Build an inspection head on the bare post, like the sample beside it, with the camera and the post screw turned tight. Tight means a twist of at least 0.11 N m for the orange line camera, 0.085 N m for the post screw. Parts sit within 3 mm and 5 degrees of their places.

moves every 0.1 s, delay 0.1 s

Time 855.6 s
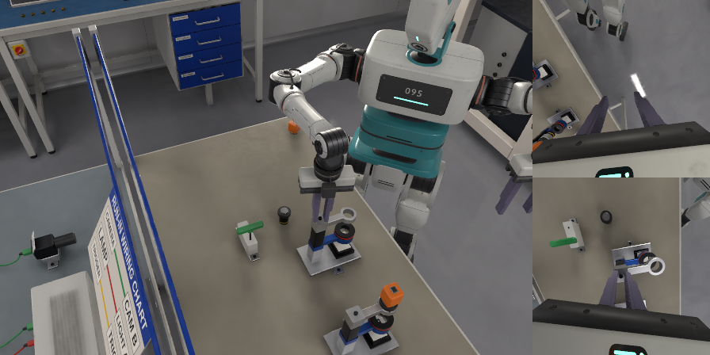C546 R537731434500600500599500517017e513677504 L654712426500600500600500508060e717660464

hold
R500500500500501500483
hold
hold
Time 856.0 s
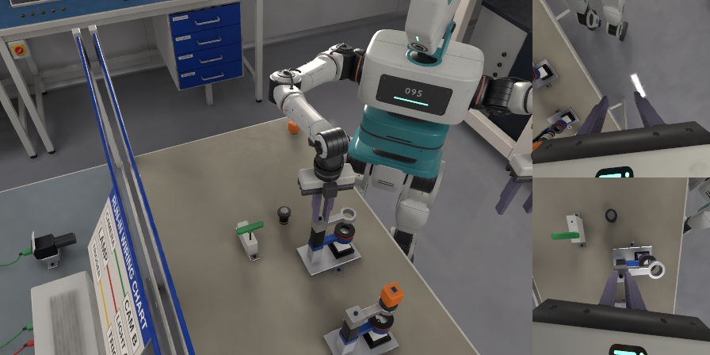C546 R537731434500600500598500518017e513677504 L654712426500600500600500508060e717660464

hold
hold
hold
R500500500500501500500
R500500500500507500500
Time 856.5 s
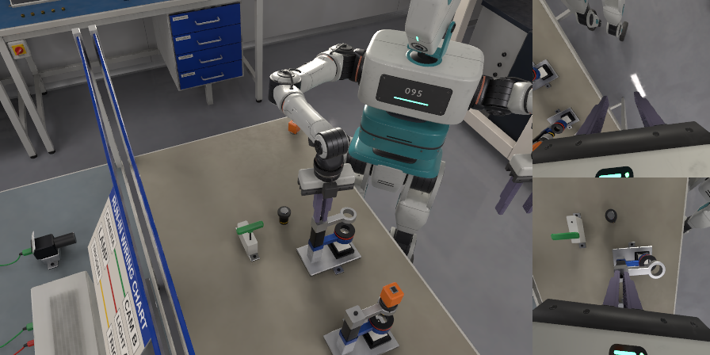C546 R537731434500600500598500518008e513677504 L654712426500600500600500508060e717660464

R500500500500515500500e501497499
R501500500500526500500
R501500500500536500500
R500500500500544500500
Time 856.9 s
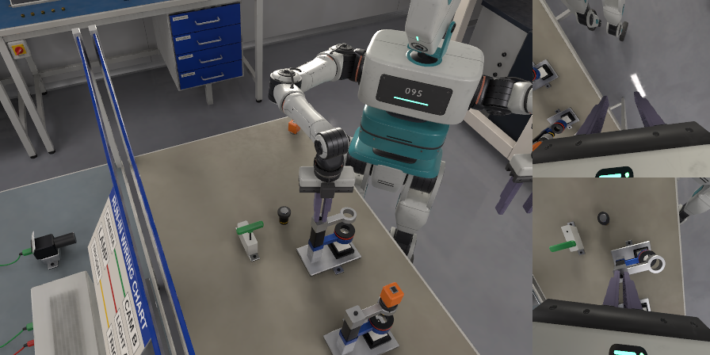C546 R537731434500600500599500487008e513676504 L654712426500600500600500508060e717660464

R500500500500550500500
R500500500500552500500
R500500500500552500500e501494501
R500500500500552500500
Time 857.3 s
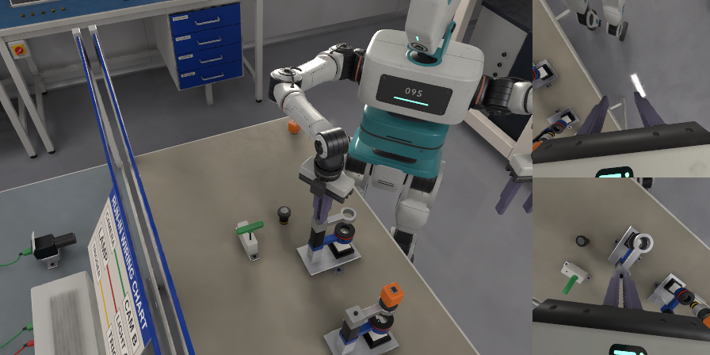C546 R537731434500600500563500422008e513675504 L654712426500600500600500508060e717660464

R500500500500553500500
R500500500500553500500
R500500500500552500500
R500500500500552500500
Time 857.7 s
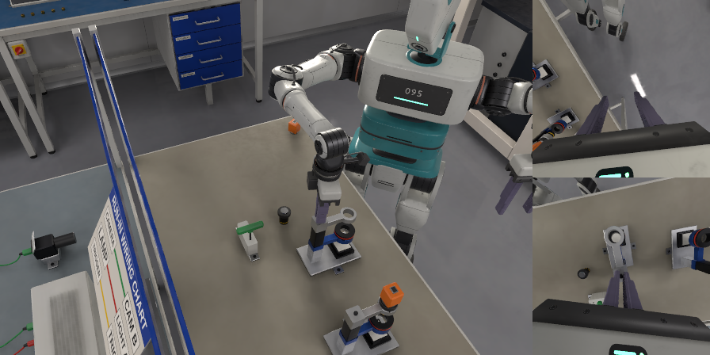C546 R537731434500600500488500401008e513674504 L654712426500600500600500508060e717660464

R500500500500552500500
R500500500500553500500
R500500500500553500500
R500500500500552500500e501494501
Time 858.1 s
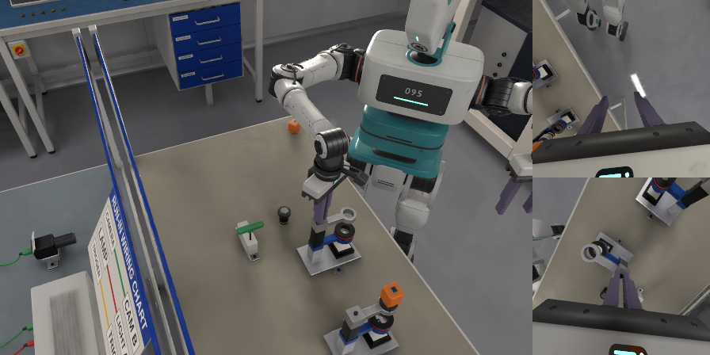C546 R537731434500600500420500440008e513673505 L654712426500600500600500508060e717660464

R500500500500552500500
R500500500500552500500
R500500500500553500500
R500500500500553500500
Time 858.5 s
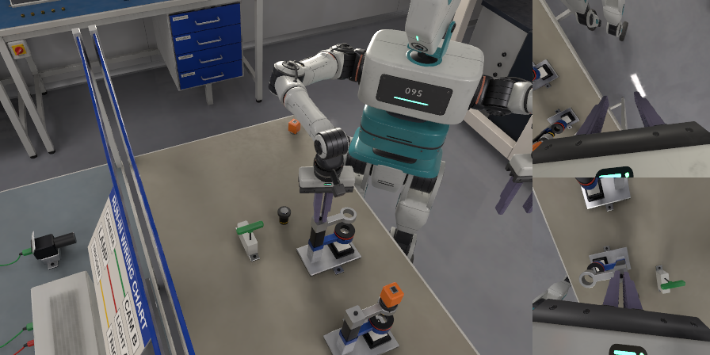C546 R537731434500600500401500516008e514671505 L654712426500600500600500508060e717660464

R500500500500552500500
R500501500500552500500
R500501500500553500500e503492501
R500501500500553500500
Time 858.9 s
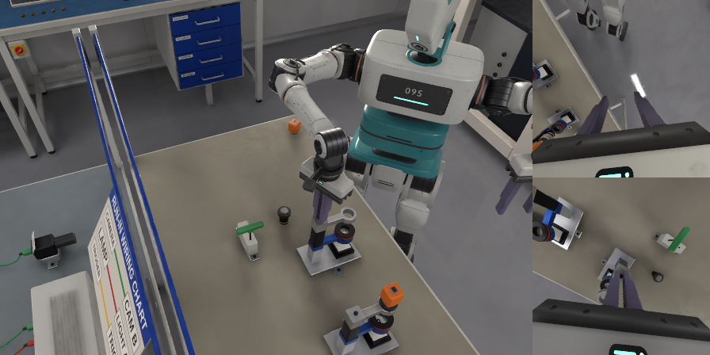C546 R537731434500600499444501583008e514668506 L654712426500600500600500508060e717660464

R500501500501552500500
R500501500501552500500
R500501500500552500500
R500501500500552500500
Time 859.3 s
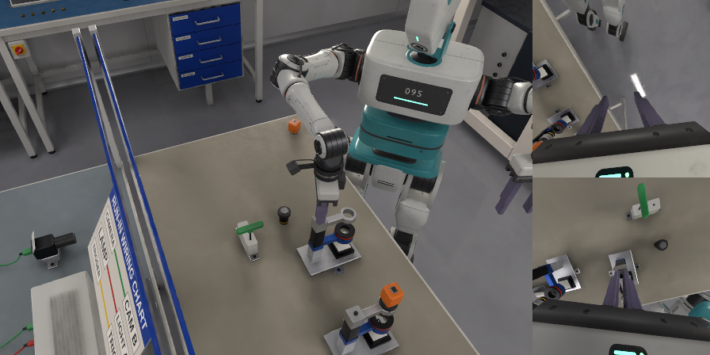C546 R537731434500600500520500598008e515666506 L654712426500600500600500508060e717660464

R500501500500551500500
R500501500500544500500
R500501500500534500500
R500500500501519500500
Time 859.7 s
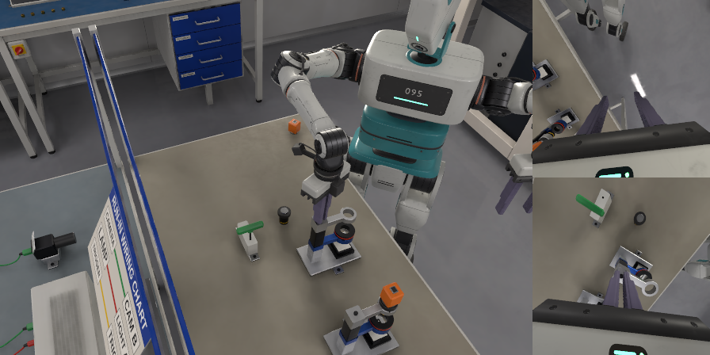C546 R537731434500600499579500561008e516664506 L654712426500600500600500508060e717660464

hold
hold
hold
R500500500500500500510
R500500500499500500508
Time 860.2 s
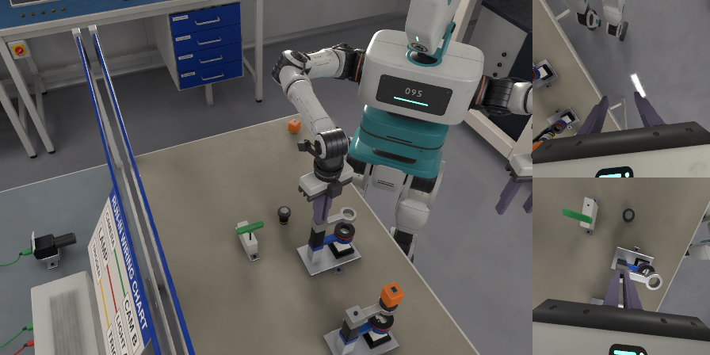C546 R537731434500600500585500552008e517664506 L654712426500600500600500508060e717660464

hold
R500500500
R500500500500496500500
R500500500500489500500
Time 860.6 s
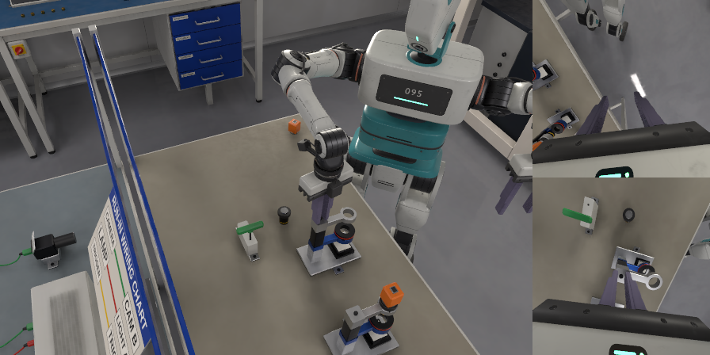C546 R537731434500600499585500553016e516664506 L654712426500600500600500508060e717660464

R500500500501479500500
R500500500500469500500
R500501500500460500500
R500501500500452500500
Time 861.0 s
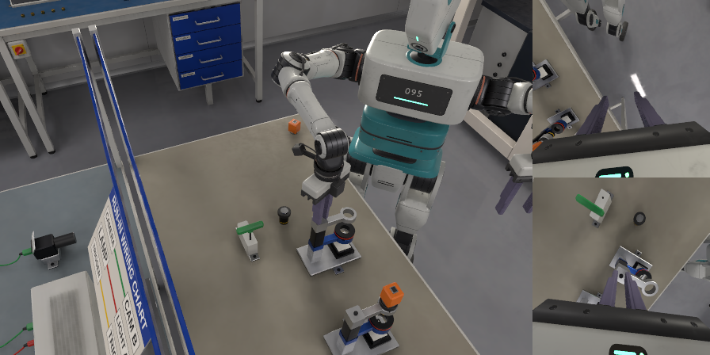C546 R537731434500600500559500581016e515666506 L654712426500600500600500508060e717660464

R500500500500449500500
R500500500500448500500
R500500500500447500500e499502500
R500500500500447500500
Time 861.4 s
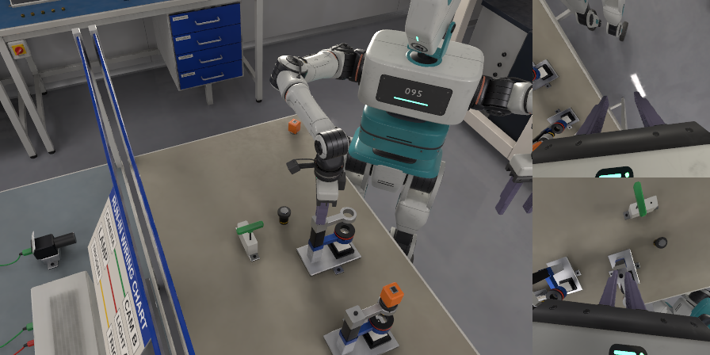C546 R537731434500600500485500599016e515668505 L654712426500600500600500508060e717660464

R500500500500448500500
R500500500500448500500
R500500500500448500500
R500500500500447500500
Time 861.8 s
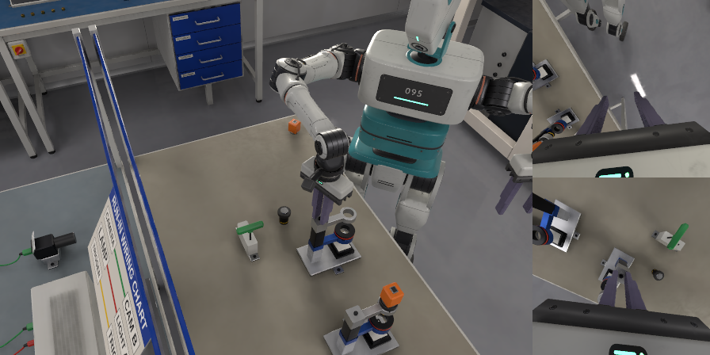C546 R537731434500600500418500557016e514670505 L654712426500600500600500508060e717660464

R500500500500447500500
R500501500500448500500
R500500500500448499500
R500500500500447499500
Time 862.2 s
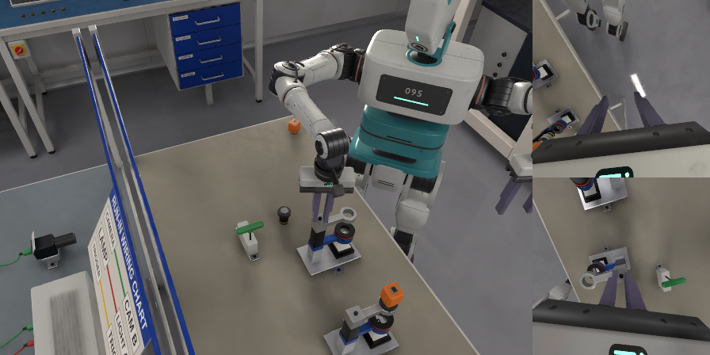C546 R537731434500600500402500481016e513672505 L654712426500600500600500508060e717660464

R500500499500447500500
R501500500500448500500e500500500
R500500500500448500500
R500500500500448500500
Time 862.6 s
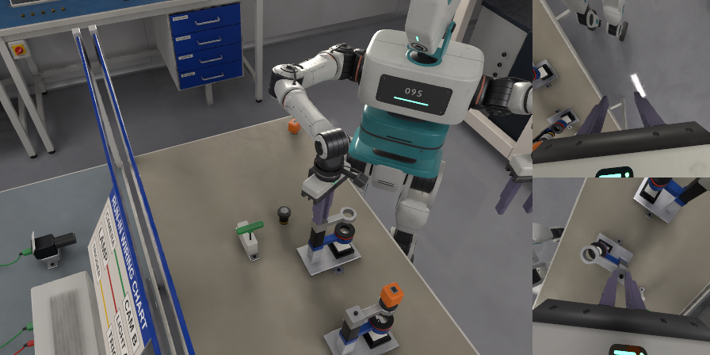C546 R537731434500600500446500416016e513673504 L654711426500600500600500508060e717660464

R500501500500448500500
R500500500500447500500
R500500500500447500500
R500500500500448500500
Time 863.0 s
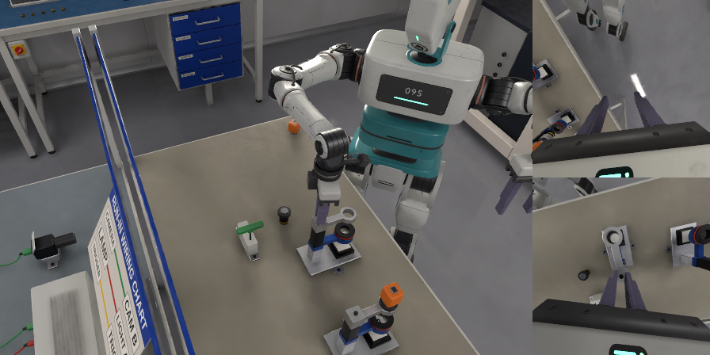C546 R537731434500600500524500403016e513675504 L654712426500600500600500508060e717660464

R500500500501448500500
R500500500501448500500
R500500500500447500500
R500500500500447500500
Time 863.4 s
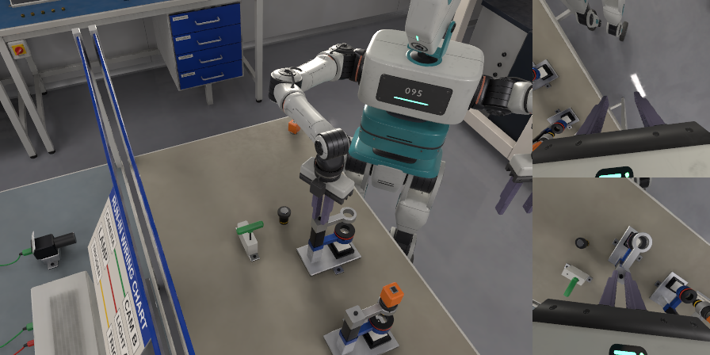C546 R537731434500600500586500449016e513677504 L654712426500600500600500508060e717660464

R500501500500453500500
R500500500500461500500
R500500500500474500500
R500500500500489500500
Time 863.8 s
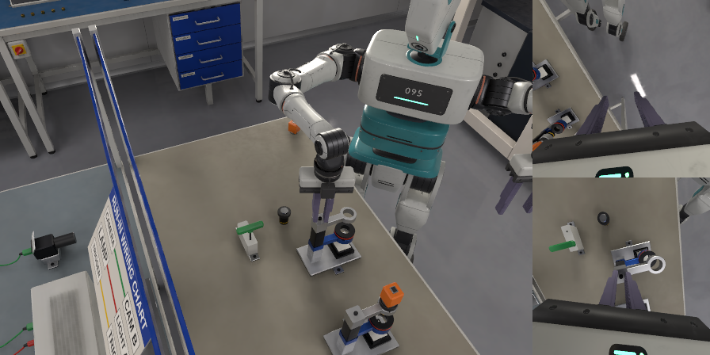C546 R537731434500600500599500513016e513678504 L654712426500600500600500508060e717660464

R500500500500497500500
hold
R500500500500501500483
hold
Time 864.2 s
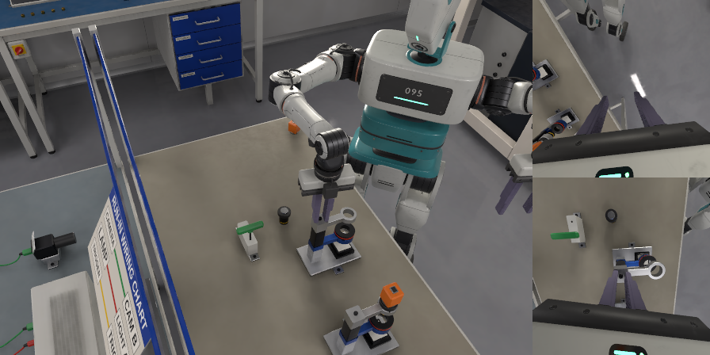C546 R537731434500600500598500519016e513678503 L654712426500600500600500508060e717660464

R500500500500500500500
hold
hold
hold
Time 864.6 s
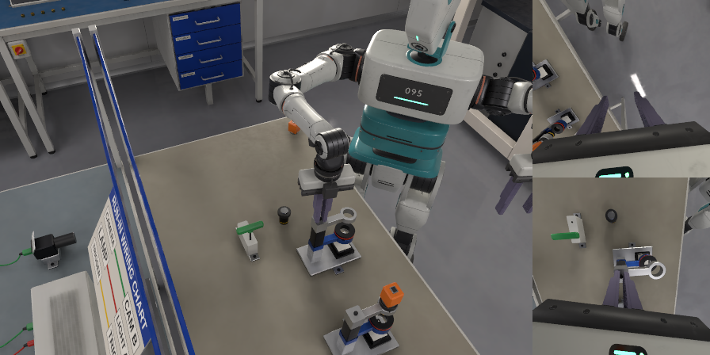C546 R537731434500600500598500518008e513678504 L654712426500600500600500508060e717660464

R501500500500504500500e501496500
R501500500500511500500
R501500500500521500500
R501500500500531500500
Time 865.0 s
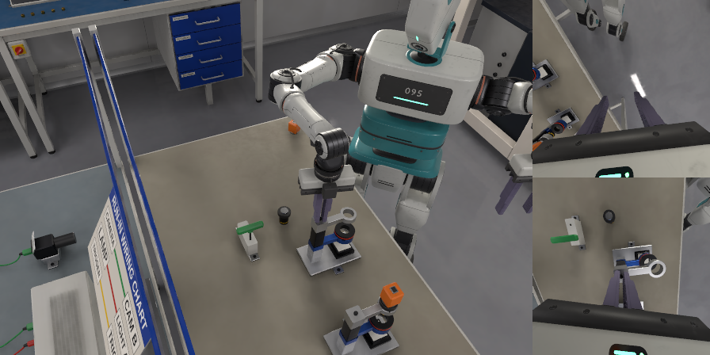C546 R537731434500600500600500506008e513676504 L654712426500600500600500508060e717660464

R501500500500540500500
R500500500500547500500
R500500500500551500500
R500500500500552500500
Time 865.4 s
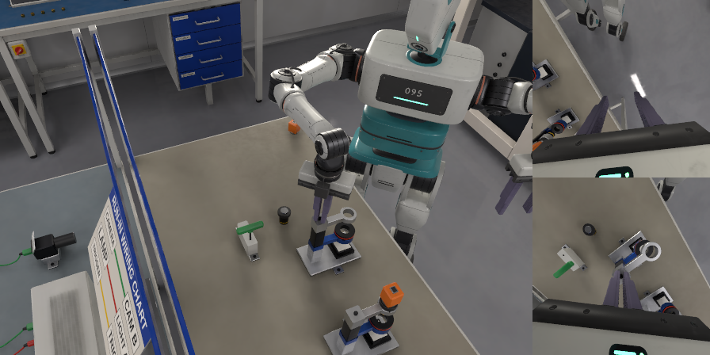C546 R537731434500600500583500445008e513676504 L654712426500600500600500508060e717660464

R500500500500553500500
R500500500500553500500
R500500500500552500500e500494502
R500500500500552500500
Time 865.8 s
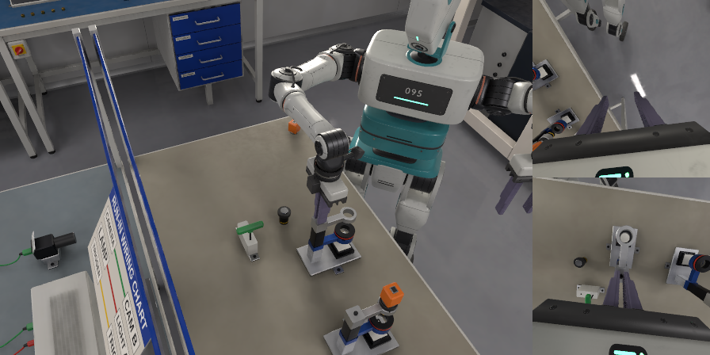C546 R537731434500600500518500402008e513674504 L654712426500600500600500508060e717660464

R500500500500553500500
R500500500500553500500
R500500500500552501500
R500500500500552501500
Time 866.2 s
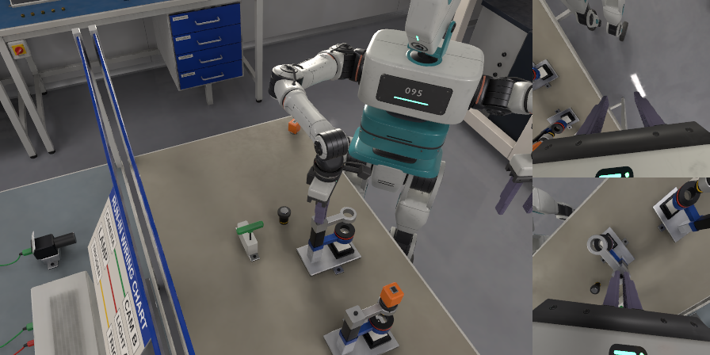C546 R537731433500600500441500419008e513673504 L654712426500600500600500508060e717660464

R500500500500552500500
R500500500500553500500
R500500500500553500500
R500501501500552500500e501493502
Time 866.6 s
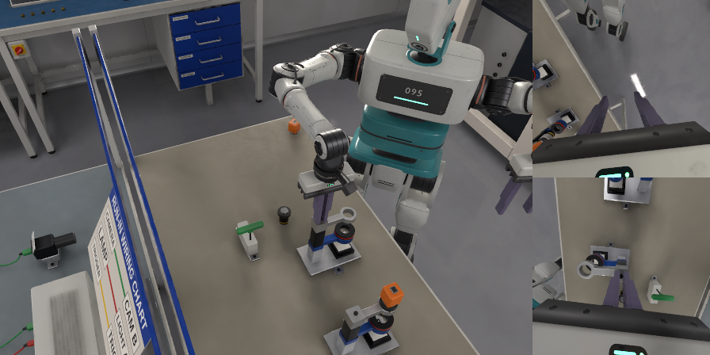C546 R537731433500600500401500487008e514672504 L654712426500600500600500508060e717660464

R500501501500552500500
R500501501500552501500
R500501500500553501500
R501501500500553500500
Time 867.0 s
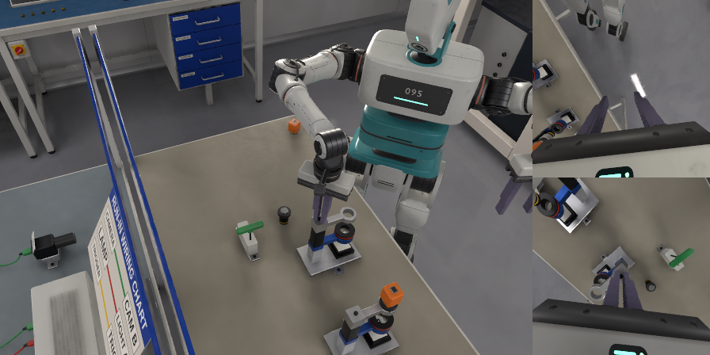C546 R537731433500600500421500562008e514669505 L654712426500600500600500508060e717660464

R501501500500552500500
R501501500500552500500
R501501500500552500500
R501501500500552500500
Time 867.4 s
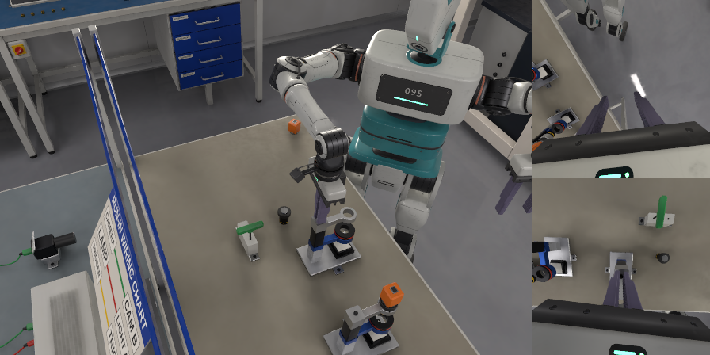C546 R537731434500600500490500600008e515667505 L654712426500600500600500508060e717660464

R501501500500553499500
R501501500500553499500
R501501500500548500500
R501501500500539500500e503493501
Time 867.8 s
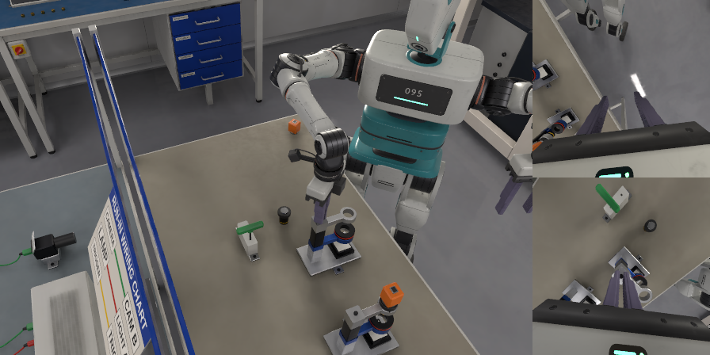C546 R537731434500600500557500582008e515666506 L654712426500600500600500508060e717660464

R501501500500526500510
R500501500500512500509
hold
hold
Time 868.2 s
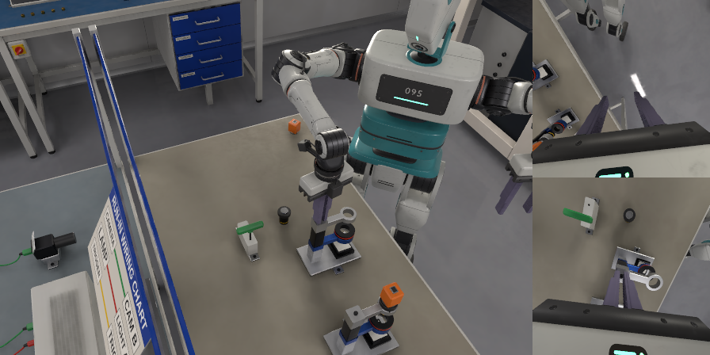C546 R537732434499600500586501552010e516664506 L654712426500600500600500508060e717660464

R499500499
hold
hold
hold
R497492504500495500500
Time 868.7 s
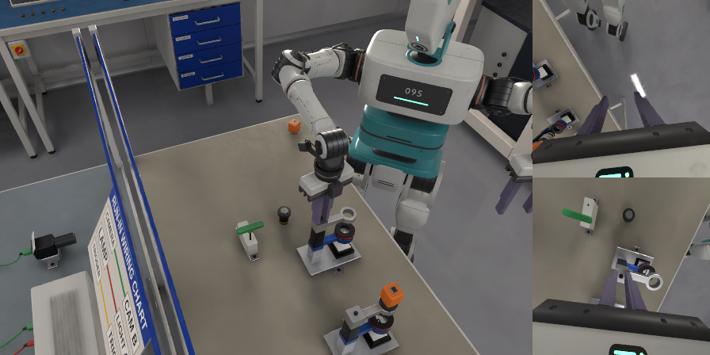C546 R537732434500600500585500552017e516664506 L654712426500600500600500508060e717660464

R493487511500489500540
R486498524500481499540
R479514536500474499540
R475524539500471500540
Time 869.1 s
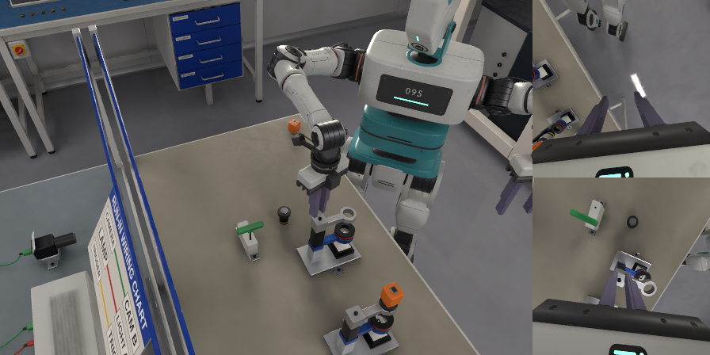C546 R532730441500600500572500570017e507664515 L654712426500600500600500508060e717660464

R476527539501470500540
R478529538501470500523
R478531537501470500500
R479532534501472500500
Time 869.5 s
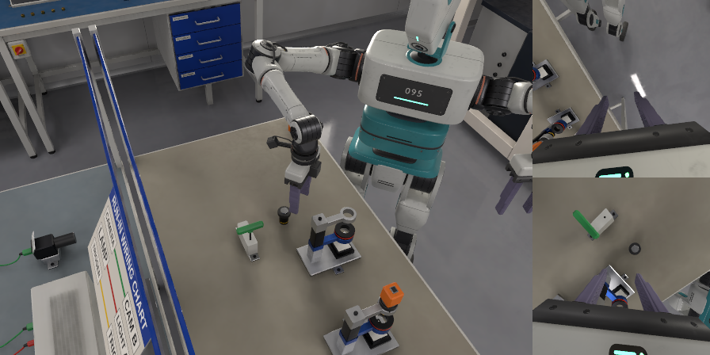C546 R522743458500600499533501594065e493671530 L654712426500600500600500508060e717660464

R483531528500475500500
R489526518500482500500
R495519509501490500500e496505507
R498511504
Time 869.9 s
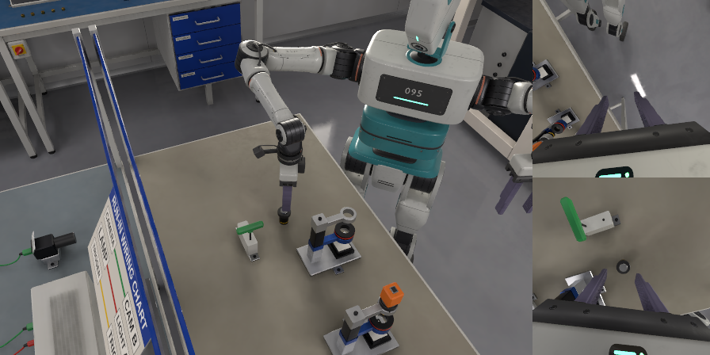C546 R516755469500600499501501600065e488676538 L654711426500600500600500508060e717660464

hold
hold
hold
hold
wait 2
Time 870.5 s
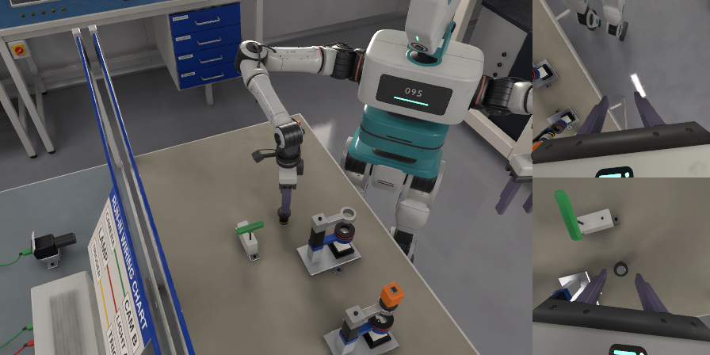C546 R515757469500600500499500600065e489676538 L654712426500600500600500508060e717660464

R500508500
R500516499
R500523499
R500525500
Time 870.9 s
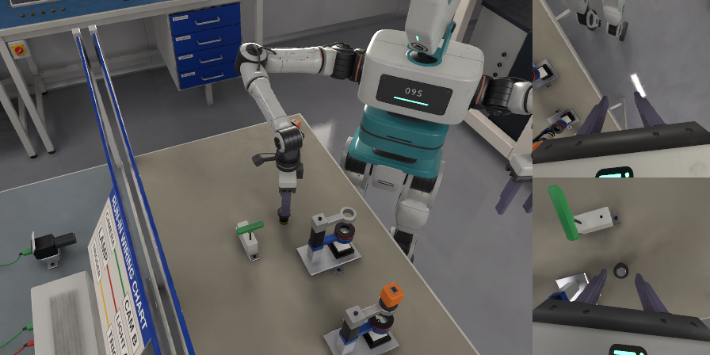C546 R515763469500600500500500600065e488679537 L654712426500600500600500508060e717660464

R500522500
R500516500
R500508500
hold
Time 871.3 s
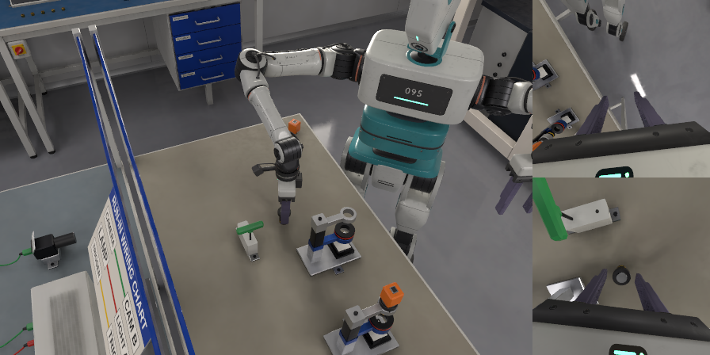C546 R515770469500600500500500600065e488682536 L654712426500600500600500508060e717660464

hold
R500500500499500500460
R500500500500500500460
R500500500500500500460
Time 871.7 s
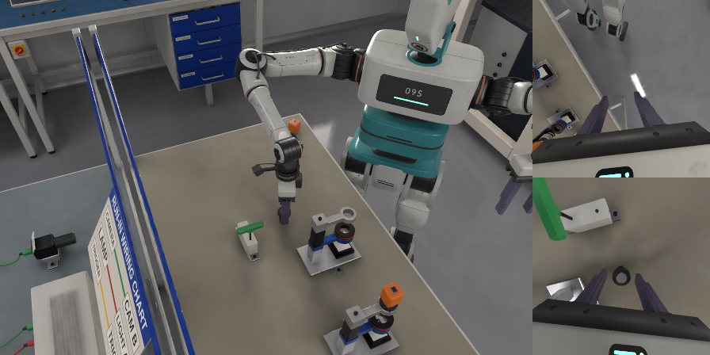C546 R515770469500600500500500600065e488682536 L654712426500600500600500508060e717660464

R500500500
R500500501500500500460
R500500500500500500460
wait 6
R500489500
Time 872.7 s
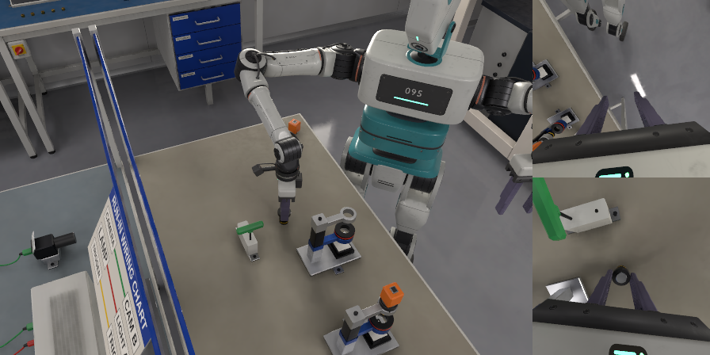C546 R515770469500600500499500600041e488682536 L654712426500600500600500508060e717660464

R500477499
R502464499
R504456498e503481503
R506452496e506478499
